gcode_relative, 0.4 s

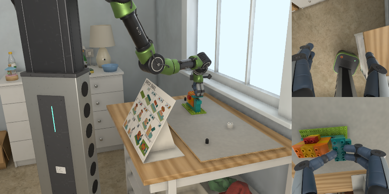R 517 -530 115, -1 0 -100, -90 -44 1, 14, tips 0 -16 129, 12 16 131, -12 16 130. L 475 221 256, 19 10 -98, 19 -98 -6, 126, tips 0 75 145, 12 -74 147, -12 -74 147. Base. Camera -1126 -646 634, 92 24 -30, 24 -97 -4

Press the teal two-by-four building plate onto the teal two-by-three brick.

T1 G91 G1 X-0.8 Y0.5 Z-3.1 A-0.1 B0.2 C-0.5 S0.0
T1 M100 (thumb) 0.0 -5.0 4.0
T1 M100 (index) 0.0 3.0 1.9
T1 M100 (middle) 0.0 3.9 2.9
